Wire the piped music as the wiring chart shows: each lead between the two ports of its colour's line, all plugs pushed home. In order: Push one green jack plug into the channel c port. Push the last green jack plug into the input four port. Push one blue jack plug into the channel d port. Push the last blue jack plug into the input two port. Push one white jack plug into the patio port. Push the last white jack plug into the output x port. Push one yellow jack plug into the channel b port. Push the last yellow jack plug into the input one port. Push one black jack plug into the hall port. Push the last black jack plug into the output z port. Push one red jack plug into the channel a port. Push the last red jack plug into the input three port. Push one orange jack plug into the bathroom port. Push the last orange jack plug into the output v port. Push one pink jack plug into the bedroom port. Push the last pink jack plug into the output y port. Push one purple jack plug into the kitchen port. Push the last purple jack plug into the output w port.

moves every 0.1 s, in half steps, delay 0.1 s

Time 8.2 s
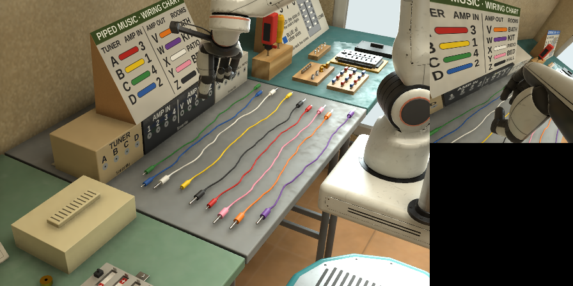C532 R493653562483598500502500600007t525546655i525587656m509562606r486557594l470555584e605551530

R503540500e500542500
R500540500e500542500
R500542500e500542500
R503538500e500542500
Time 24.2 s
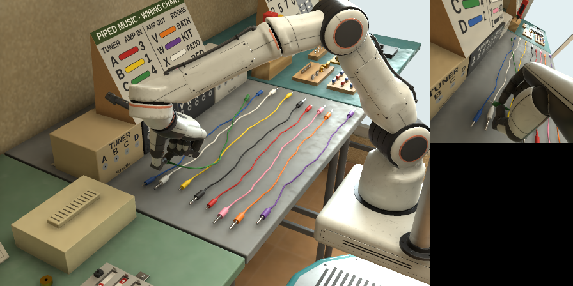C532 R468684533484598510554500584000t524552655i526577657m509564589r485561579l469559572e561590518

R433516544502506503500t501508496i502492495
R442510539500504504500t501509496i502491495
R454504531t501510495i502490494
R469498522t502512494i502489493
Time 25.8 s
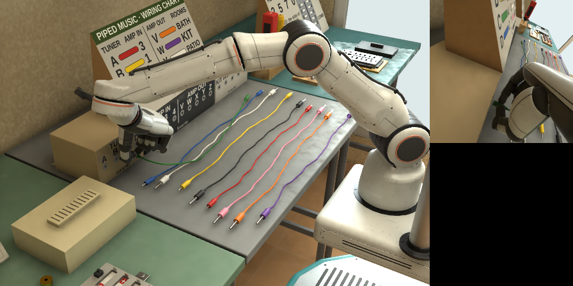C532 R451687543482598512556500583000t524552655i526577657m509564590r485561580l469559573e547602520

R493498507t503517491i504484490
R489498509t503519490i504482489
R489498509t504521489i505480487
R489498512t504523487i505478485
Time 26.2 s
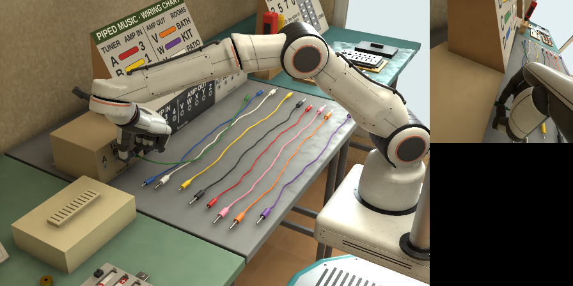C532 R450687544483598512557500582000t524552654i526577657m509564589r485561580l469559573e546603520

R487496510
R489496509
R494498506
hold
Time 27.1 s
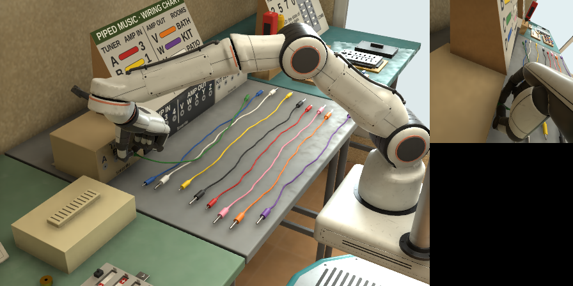C532 R449687545482598512556500583000t523552654i527577657m509564589r485561580l468559573e546604521

Rt500498500i500502500l501500500
R506496499t500497500i500502500
R515478498t501494500i499509499m500499506r500497504l501498503
R528462499500504500500t501496500m500499508r501496505l500499505
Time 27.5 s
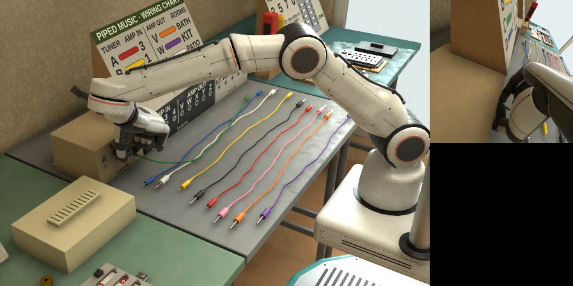C532 R450686544482598512556500583004t523548654i526582657m509563591r485560581l469559574e547603521

R547462527498514501500i499505499m500500508r500498509l501498507
R563478560497524499500m499500508r500499507
R573490587497530499500t500501500m499499508r500500503
R575496594497534499500i500499500r500500503l500500502
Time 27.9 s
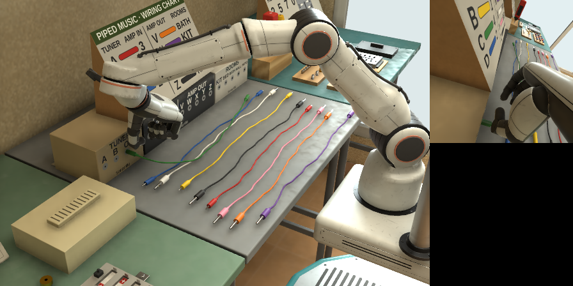C532 R461680555483598513568502573008t524546654i525588656m509562602r486557589l469557581e554595526

R576500599497536499500m500500503r500500503l500500502
R576500599497536499500r500500503l500500502
R577500601497536499500i500499500r500500502l501500502
R577500601499536498500l501499501
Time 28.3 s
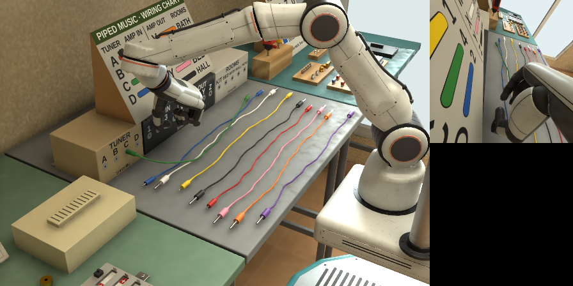C532 R475680573485598514583504556007t524547654i525588656m509562604r486557593l469557583e559591533

R578500602499538498500m500500501r500500501l501499501
R576500599497538499500
R576500599498536501500
R577502601500534500500
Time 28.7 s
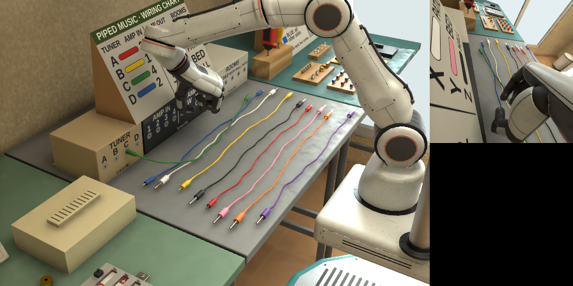C532 R493681597489598516595506529006t524547654i525588657m509561605r486557594l470556584e565588544

R577506601500536500500
R574508600500536500500
R573512598500534500500
R570516593500532500500
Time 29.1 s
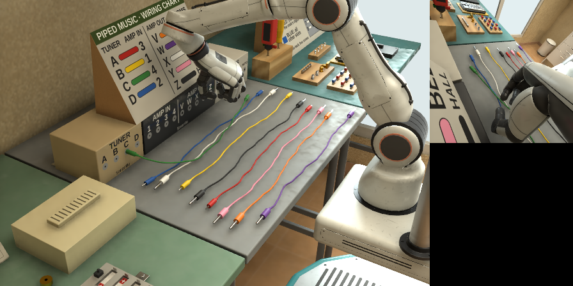C532 R507682616492598517600507506006t524547654i525588657m509561605r486557594l470556584e567588552

R565514585501530502500
R560514578501528502500
R551514567501524502500
R541514555500520500500
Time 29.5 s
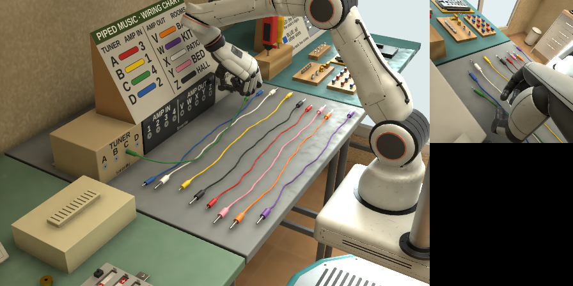C532 R521686636495598518598509482006t524547654i525588657m509561605r486557594l470556584e569592564

R530518538502514499500
R519520523503508501500
R508514509
R503502501
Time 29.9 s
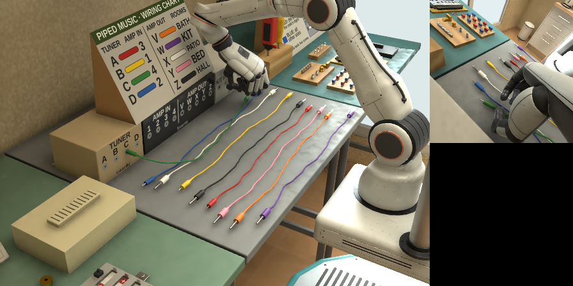C532 R526690642496598518596509475006t524547654i525588657m509561605r486557594l470556584e569594568

hold
hold
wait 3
R501498497
hold
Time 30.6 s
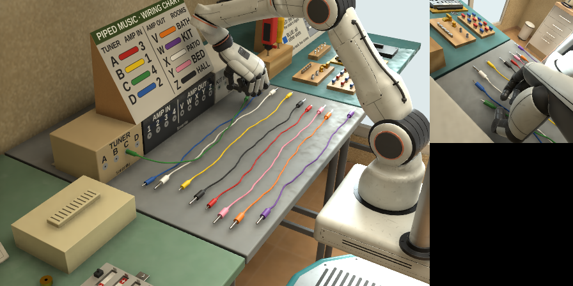C532 R526690642496598519597509475006t524547654i525588657m509561605r486557594l470556584e569594568

hold
hold
R505512508500502500500
R509526518500504500500
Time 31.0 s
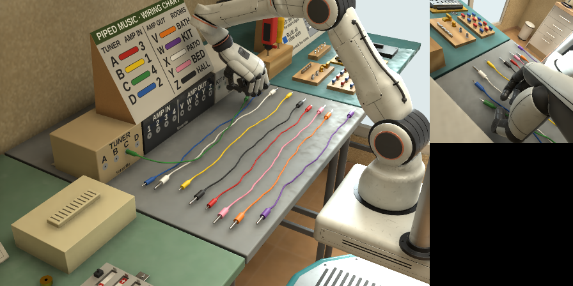C532 R526691642496598519596509475006t524547654i525588657m509561605r486557594l470556584e569594568

R510536520500504500500
R508534514
R504526507
R503518501
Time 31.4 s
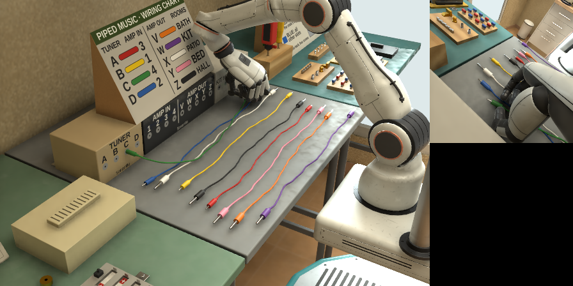C532 R527698645497598519596508473006t524547654i525587657m509561605r486557594l470556584e568597571

R502510499500500500500
Rt500502500i499502501
Rt500504500i499502502
Rt500504500i499503502
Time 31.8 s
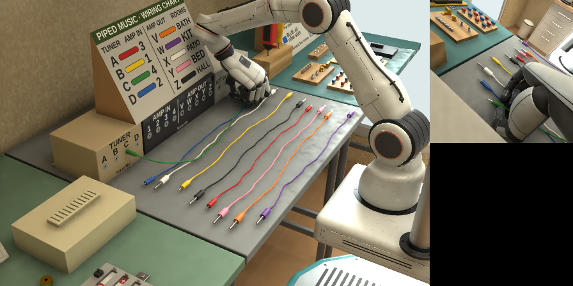C532 R528699645497598519596508473005t524548654i525586654m509561605r486557594l470556584e567598572

Rt500504500
Rt500503500
Rt500503500
Rt500503500
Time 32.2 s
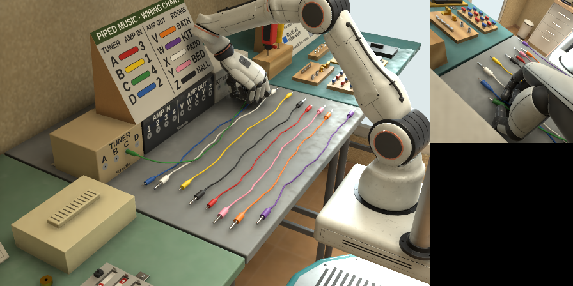C532 R527699645497598519596508473000t524553655i525587654m509561605r486557594l470556584e567598572

Rt500503500
Rt500503500
Rt500503500
Rt500503500
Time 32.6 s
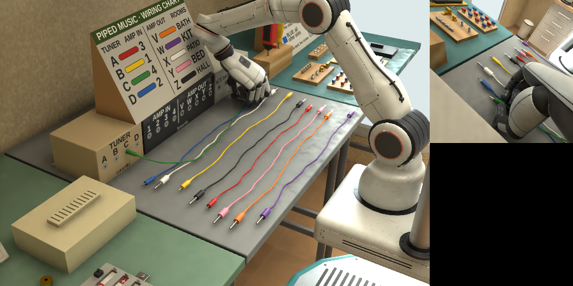C532 R527699645497598519596508473000t524556655i525587654m509561605r486557594l470556584e567598572

Rt500503500
Rt500503500
Rt501500499i500500502m500500499r500500499
Rt501503497i500497500m500500496r500500496l500501497
Rt501506496i501495499m500500495l501501496
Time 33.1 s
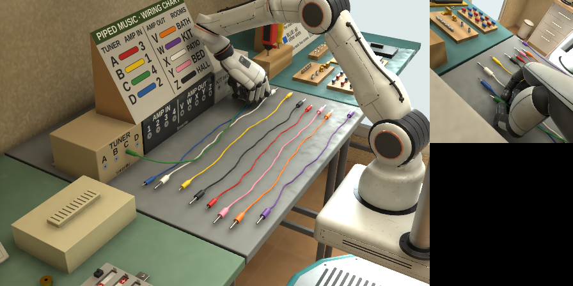C532 R527699645497598519596508473000t524558655i525587654m509561605r486557594l470556584e567598572

Rt500503499i500498501m500500495r500500496
Rt500503499i500498501m500500495r500500496l501501497
Ri500497501m500500496r500500496l500501497
Rt500504498m500500496r500501496l500501497
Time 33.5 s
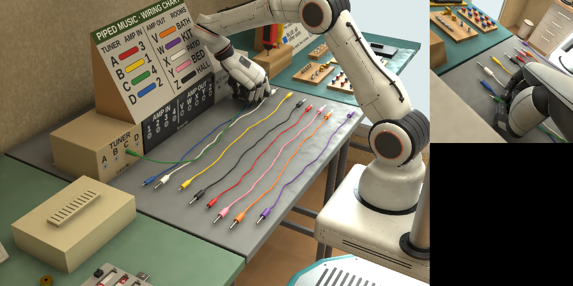C532 R528699645497598519596508473000t525559654i526586654m509562597r486557588l470557579e567598572

Ri500496500m500500496r500501496l500501497
R502498499500500500500t501505498m500500496r500501496l500501497
Rm500501496r500501496l500501497
Ri501496499l500501497
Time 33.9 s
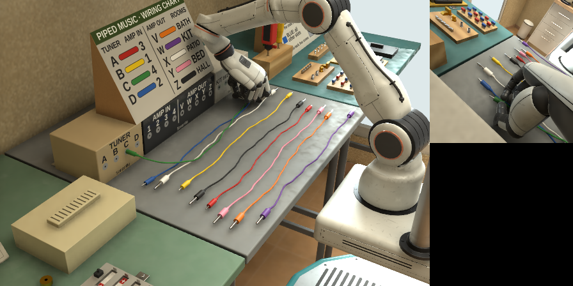C532 R528698645497598519596508473000t525559654i525586655m509562593r486558583l469558575e567597572

Rt501505497m500502498r499502498
R502498499i501495499
hold
Rm500500499r500502499
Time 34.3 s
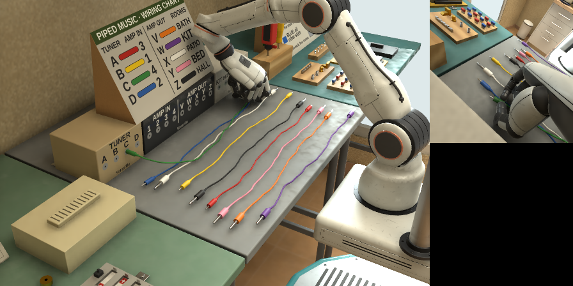C532 R528698645497598519596508473000t525559654i526585655m509564590r486560580l469559573e567597572

hold
Rt501506497
Rt500504498i500496499m500500502r500500501l501499501
Rt500497500i500499500m500499508r499500504l501498505
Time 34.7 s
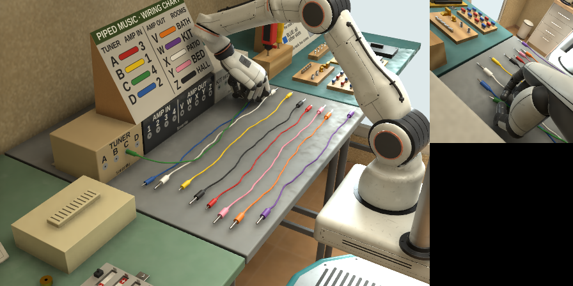C532 R528698645497598519596508473000t525559654i526585655m509564589r486561580l469559573e567597572

Rt500489501i500501501m500501510r500499508l501497509
Rt500488501i500502501m500499512r500498507l501497510
Rm500498507r500498505
Ri499503501m500499505r500500503
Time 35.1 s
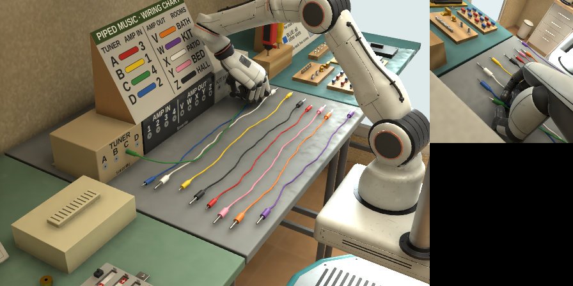C532 R528698645497598519596508473005t524547655i526585656m509562603r486559589l470555583e567597572

Ri499503502r500500503l500500501
hold
Rr500499502
R500502500i499503502
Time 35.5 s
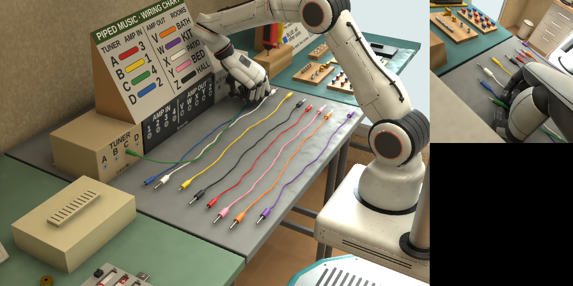C532 R528698645497598519596508473007t524546655i525586656m509562605r486559592l469555584e567597572

R503498498498502501500r500499502
R511492495499506498500
R513496494499506498500r500499501
R507510496
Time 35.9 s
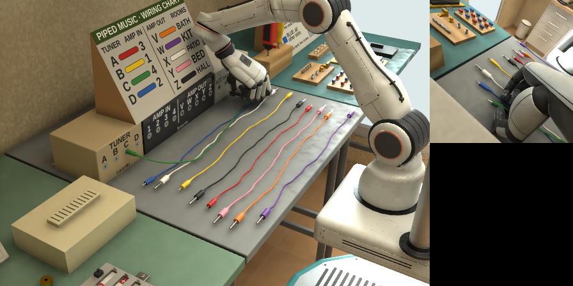C532 R529697645499598518595507470008t524546655i525589658m509562605r486557594l469555584e568597572

R503516498i500499499
Rt500501500
Rt500505500i500501501
R498508501
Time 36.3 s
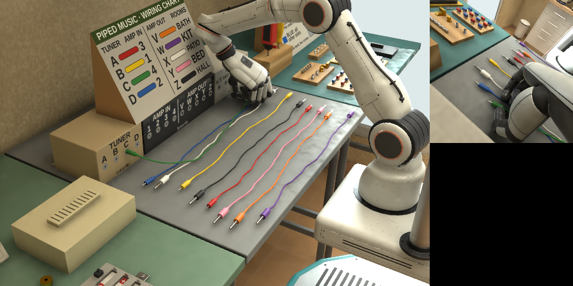C532 R530699645499598518595507470006t524548655i525587655m509562605r486557594l469555584e568597572

Rt500504500i499502502
Rt500499499i499501501
Rt500501498i500498500m500500498r500500497l501501498
Rt500502498i500497500m500499495r500500496l501501496
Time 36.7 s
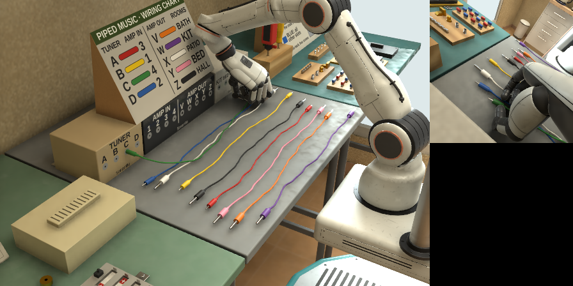C532 R530699645499598518595507470003t524550654i525587654m509562604r486557593l470555584e567598572

Ri500497501r500500496
Rt500502501i499505503m500500503r500500503l500499503
hold
Rt500502501l500500503
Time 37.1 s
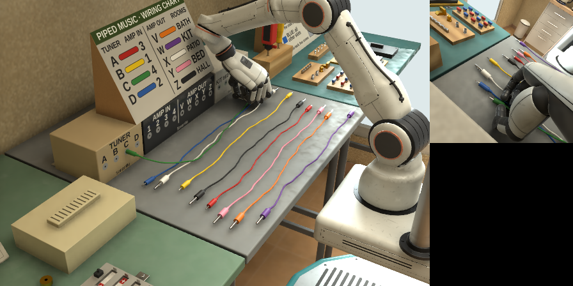C532 R529699645499598518595507470000t525553654i526586654m509562604r486557593l470555584e567598572

Rt500503501
hold
Rt500503500
Rt500503500
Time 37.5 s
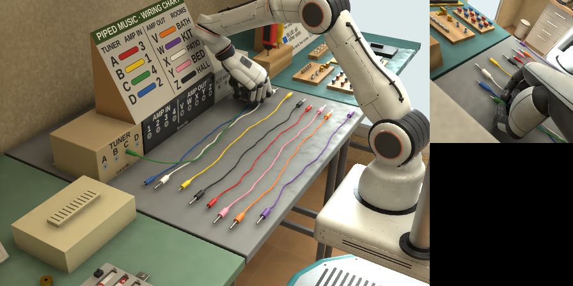C532 R529699645499598518595507470000t525556655i526586654m509562605r486557594l470555585e567598572

Rt500503500
Rt500499499i499502502
Rt500502498i500499502m500500498r500500497l501500498
Rt500505497i500497501m500499495r500500496l501501496
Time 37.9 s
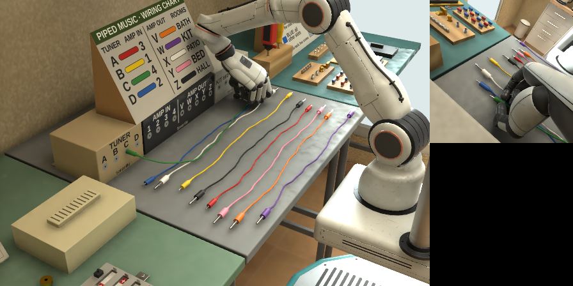C532 R529699645499598518595507470000t525557654i526586653m509562605r486557593l470556584e567598572

Rt501506497i500496500r500500496
Ri500497500m500500495r500500496l501501496
Rm500500495r500500496l501501497
Rm500500496r500500496l501501497
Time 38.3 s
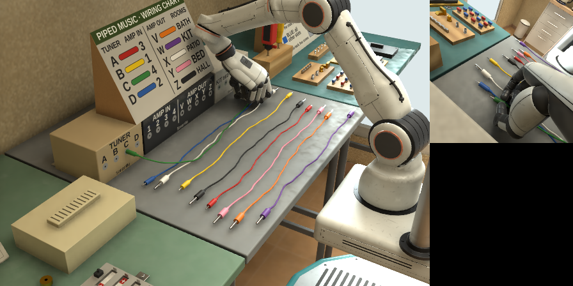C532 R529699645499598518595507470000t525558653i526585654m509561598r486557588l470557579e567598572

Rm500500496r500501496l500501497
R500494496t501509496i501493498m500500496r500501496l500500497
R499476491m500500496r499501496l500501497
R493458474500490500500t501510495i501492497m500501497r499501497l500501497
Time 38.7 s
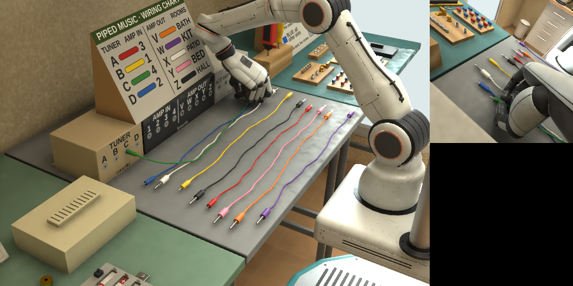C532 R529697644499598518595507470000t525559653i525585655m509561592r486558583l470558575e568597571

R483444450500476500500i502491496m500502498r499501497
R473442423501462497500m500502498r500502498l500501498
R467446405500450496500
R463456396500444496500r500502499
